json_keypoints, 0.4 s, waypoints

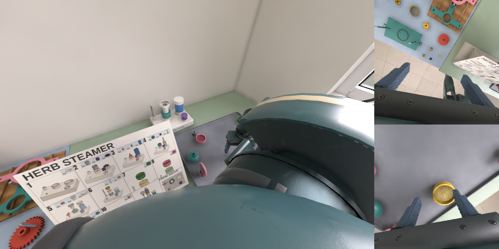R 172 -442 63, 1 0 -100, -72 -69 -1, 68. L 437 367 434, 0 0 -100, 0 -100 0, 110. Base. Head -43 46. Camera 88 -55 576, 51 -48 -72, -68 -73 0
{"right": {"points": [170.8, -441.9, 182.8, 203.7, -411.1, 63.2, 140.4, -472.1, 62.4]}, "left": {"points": [437.1, 367.2, 554.1, 437.2, 302.2, 434.1, 437.1, 432.2, 434.1]}, "base": [0.0, 0.0, 0.000], "head": [-0.749, 0.798]}

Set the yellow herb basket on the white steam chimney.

{"right": {"points": [153.3, -446.8, 177.5, 185.9, -416.1, 57.8, 122.6, -477.1, 57.2]}, "left": {"points": [437.7, 367.4, 554.2, 437.8, 302.4, 434.2, 437.7, 432.4, 434.3]}, "base": [-0.1, -0.1, 0.000]}
